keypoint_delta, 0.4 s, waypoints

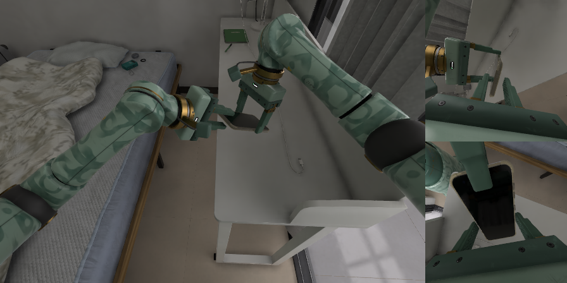R 102 370 399, -18 98 -10, -52 -1 86, 80. L 30 331 358, 73 53 43, -45 85 -27, 31. Camera 1286, 0 76 65, 100 0 0

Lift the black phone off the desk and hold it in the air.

R500499500495501508505501491 L520515512502495500498503498
